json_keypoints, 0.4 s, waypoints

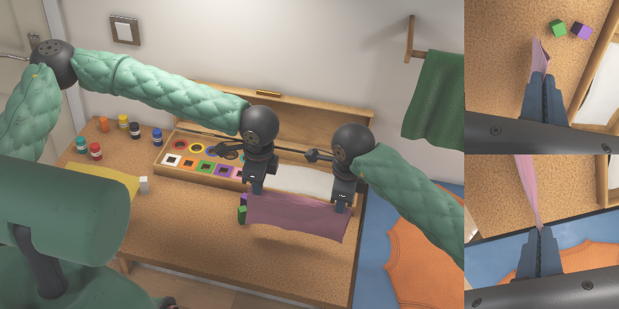R 580 -385 972, 8 0 -100, 100 0 8, 2. L 583 -186 971, 8 0 -100, 100 0 8, 3. Base. Camera -289 -382 1882, 71 21 -67, 29 -96 0
{"right": {"points": [570.5, -384.9, 1091.3, 569.3, -384.8, 970.8, 591.4, -384.8, 972.6]}, "left": {"points": [573.2, -185.7, 1091.0, 594.1, -185.9, 972.3, 571.6, -185.8, 970.5]}, "base": [0.0, 0.0, 0.000]}

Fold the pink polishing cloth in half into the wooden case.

{"right": {"points": [570.5, -385.2, 1112.6, 577.3, -385.0, 992.4, 597.1, -385.0, 995.1]}, "left": {"points": [573.0, -185.8, 1113.2, 601.4, -185.8, 996.0, 577.7, -185.7, 992.7]}, "base": [-0.1, 0.6, 0.000]}
